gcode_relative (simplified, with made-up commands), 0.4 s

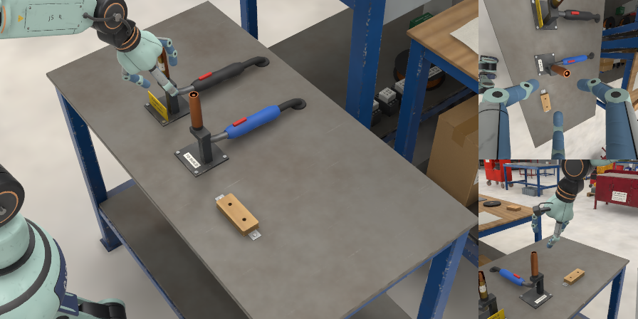R 343 215 1097, 37 21 -90, 92 -23 33, 69, tips 0 -43 146, 37 21 147, -37 21 146. Base. Camera 323 -964 2081, 10 67 -73, 98 -20 -5

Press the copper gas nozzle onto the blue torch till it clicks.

G91 G1 X-1.8 Y-1.3 Z1.5 A-0.4 B-0.2 C0.0 S69.0
